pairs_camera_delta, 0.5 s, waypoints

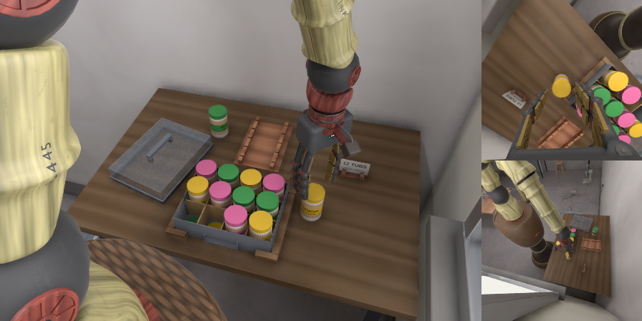R 158 42 842, 4 69 73, -89 35 -29, 61. Base. Camera 766, -4 -69 -72

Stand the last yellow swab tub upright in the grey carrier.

position x=+0 y=+12 z=+17 rotation rx=+0.0 ry=+0.2 rz=-0.2 | base forward=+0 left=+0 turn_left=+0.0
